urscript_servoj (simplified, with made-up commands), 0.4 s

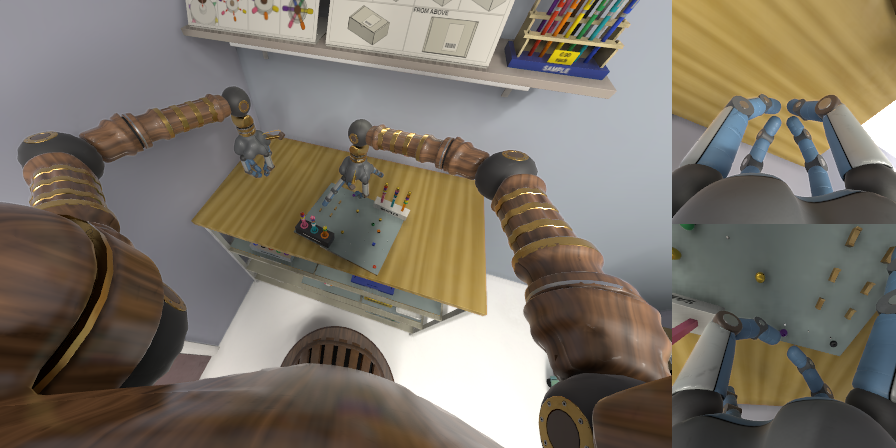R joints 10 78 -98 71 81 -78 18, 743 62 886, -1 0 -100, 71 70 0, 20, tips 0 -20 163, 146 0 157, 0 20 163, -146 0 158. L joints 61 84 -98 89 84 -81 101, 715 444 961, 0 0 -100, -32 -95 0, 19, tips 0 20 179, 20 0 179, 0 -19 179, -19 0 179. Torso joints 388. Base. Camera 108 17 1619, 53 10 -84, 19 -98 0
right: servoj([0.1818, 1.3545, -1.7171, 1.2382, 1.4149, -1.3597, 0.3095])
right: rq_move(229)
right: set_thumb([0.000, -0.020, 0.163])
right: set_index([0.146, 0.000, 0.157])
right: set_middle([0.000, 0.020, 0.163])
right: set_ring([-0.146, 0.000, 0.158])
left: servoj([1.0590, 1.4668, -1.7173, 1.5603, 1.4655, -1.4194, 1.7664])
left: rq_move(230)
left: set_thumb([0.000, 0.020, 0.179])
left: set_index([0.020, 0.000, 0.179])
left: set_middle([0.000, -0.019, 0.179])
left: set_ring([-0.019, 0.000, 0.179])
set_torso([0.388])
set_base([0.000, 0.000, 0.0000])

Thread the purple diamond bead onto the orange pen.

right: servoj([0.1809, 1.3418, -1.7232, 1.2315, 1.3962, -1.3428, 0.3109])
right: set_index([0.146, 0.000, 0.158])
right: set_middle([0.000, 0.019, 0.162])
left: set_ring([-0.020, 0.000, 0.179])
set_base([0.000, 0.000, -0.0001])
